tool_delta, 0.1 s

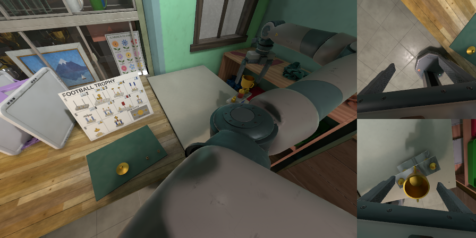R 429 411 656, 0 100 0, 100 0 3, 122. L -503 317 -172, 0 100 0, 23 0 97, 128. Base. Head -55 50. Camera 713, 0 76 65, 100 0 0

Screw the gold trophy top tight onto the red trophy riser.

R501500500500500428500 L500500500500500500500 B500500500
